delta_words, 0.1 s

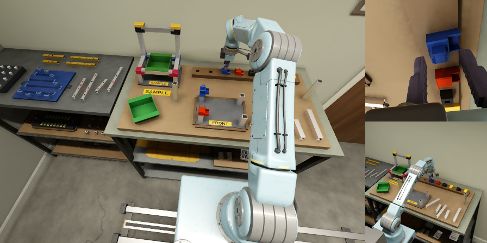R 223 562 699, 0 100 0, 10 0 99, 38. Base. Camera 659, 0 84 55, 100 0 0

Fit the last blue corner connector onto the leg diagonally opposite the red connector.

R down 20 away 2 tipaway 0 B500500500
